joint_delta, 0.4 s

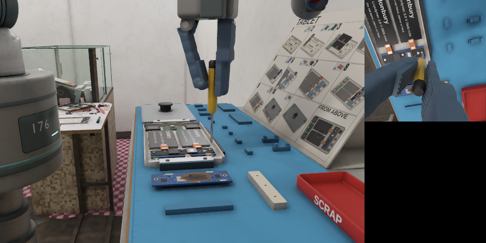R joints 17 40 86 0 53 82, 624 -177 133, -1 0 -100, 99 -14 -1, 13. Torso joints 246. Base. Camera 675 -641 203, -21 94 -26, 98 22 0

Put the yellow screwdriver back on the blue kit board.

R483507481500508155491 B500500500
